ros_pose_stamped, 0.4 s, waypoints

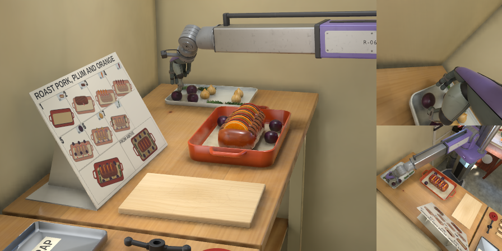R 943 -51 64, 9 -8 -99, 75 -65 12, 51, tips 15 15 122, 23 80 123, 6 80 123, -9 31 79, -18 32 70. Base. Camera -222 1684 648, 51 -79 -33, -84 -54 -2
pose: {position: {x: 0.9427, y: -0.0510, z: 0.0640}, orientation: {x: 0.909, y: 0.412, z: 0.023, w: 0.055}}
gripper: {position: 0.0506}
thumb: {thumb_x: 0.0149, thumb_y: 0.0148, thumb_z: 0.1220}
index: {index_x: 0.0233, index_y: 0.0805, index_z: 0.1231}
middle: {middle_x: 0.0063, middle_y: 0.0803, middle_z: 0.1227}
ring: {ring_x: -0.0089, ring_y: 0.0312, ring_z: 0.0785}
little: {little_x: -0.0181, little_y: 0.0320, little_z: 0.0700}
base: {forward: 0.0000, left: 0.0000, turn_left: 0.000}

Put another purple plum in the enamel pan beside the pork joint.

pose: {position: {x: 0.9453, y: -0.0502, z: 0.0249}, orientation: {x: 0.920, y: 0.388, z: 0.025, w: 0.058}}
gripper: {position: 0.0507}
thumb: {thumb_x: 0.0149, thumb_y: 0.0146, thumb_z: 0.1221}
index: {index_x: 0.0233, index_y: 0.0810, index_z: 0.1233}
middle: {middle_x: 0.0063, middle_y: 0.0804, middle_z: 0.1227}
ring: {ring_x: -0.0092, ring_y: 0.0310, ring_z: 0.0776}
little: {little_x: -0.0176, little_y: 0.0323, little_z: 0.0707}
base: {forward: -0.0003, left: 0.0000, turn_left: 0.000}
